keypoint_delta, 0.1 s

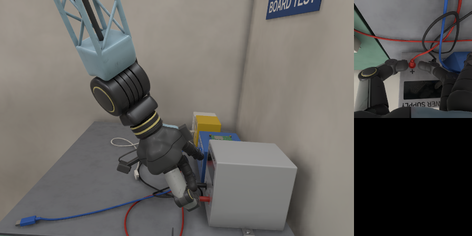R 62 324 510, 57 82 6, -1 -7 100, 20, tips 0 -22 158, 30 124 157, 0 21 160, -30 125 157. Camera 378, 2 29 96, 100 -7 0

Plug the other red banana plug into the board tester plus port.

R496477502499499504499500495t500499501i500500500m500500500r500500500
